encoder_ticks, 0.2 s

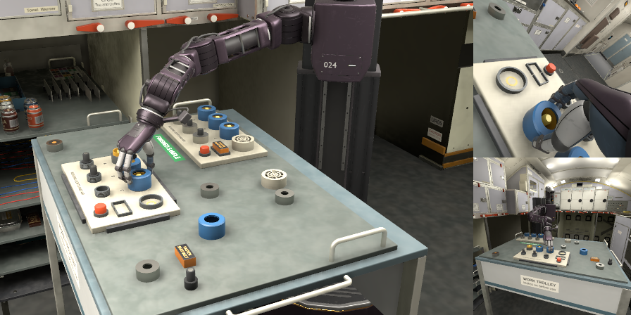R joints 76 49 -73 50 55 -57 41, 643 -450 859, 3 0 -100, 83 -56 2, 47, tips 13 8 105, 20 68 105, 5 68 105, -9 36 47, -18 35 43. Torso joints 586. Base. Camera 1794 -53 1438, -90 -13 -41, -15 99 0
2907,2604,1217,2617,2679,1399,2518,47,13,8,105,20,68,105,5,68,105,-9,36,47,-18,35,43,586,0,0,2048

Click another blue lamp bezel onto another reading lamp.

2931,2618,1224,2644,2680,1363,2515,33,14,27,103,19,56,104,5,60,103,-9,36,47,-18,35,42,586,0,0,2048
